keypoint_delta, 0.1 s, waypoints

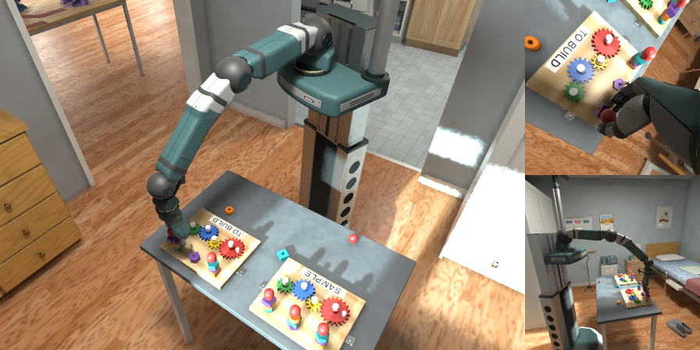R -301 917 751, -45 80 40, 60 60 -53, 35, tips 16 22 125, 21 72 126, 4 72 125. Base. Camera 1020, -1 67 74, 100 2 0

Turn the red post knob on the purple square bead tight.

R513499569456499331483504412t500499500i500499500m500500500 B500500500
